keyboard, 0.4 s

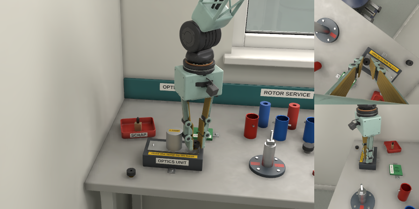R 116 666 1059, 0 100 0, -95 0 -33, 26. Base. Camera 745, 0 46 89, 100 0 0

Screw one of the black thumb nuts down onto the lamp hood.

> q21 z15
